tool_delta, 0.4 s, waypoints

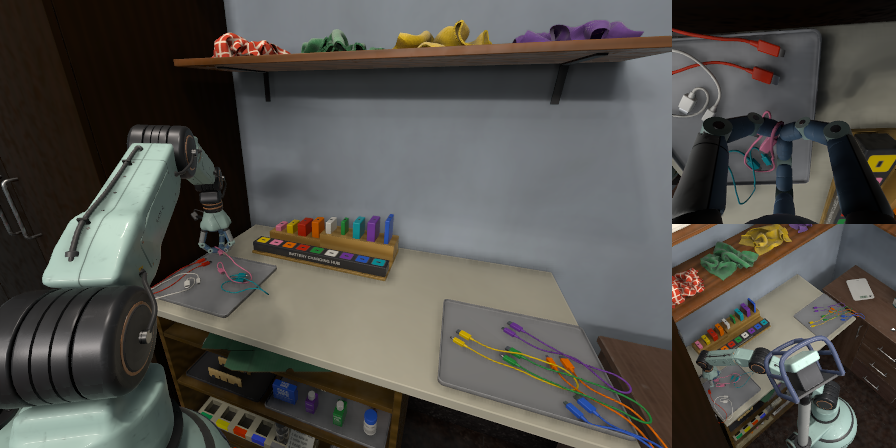R -394 495 912, 0 100 -1, 81 0 59, 3, tips 0 -13 132, 2 2 133, -10 6 131. Base. Camera 551, 0 40 92, 100 0 0

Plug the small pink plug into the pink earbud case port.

R503528468509542513497t500505497i494496495m505497497 B500500500
